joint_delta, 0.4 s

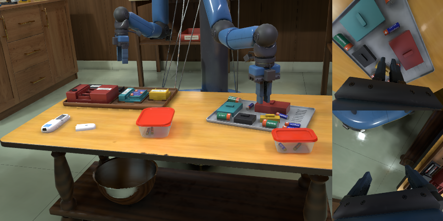R joints -24 -3 122 0 -112 31, 389 -78 106, 11 5 -99, 12 99 6, 94. L joints 79 26 76 0 -102 -1, 179 716 69, 0 -1 -100, -98 22 0, 16. Torso joints 358. Base. Camera 1022 1619 505, -42 -83 -36, -88 47 -6

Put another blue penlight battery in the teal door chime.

R500500500500500500500 L551601309497597611500 B500500500
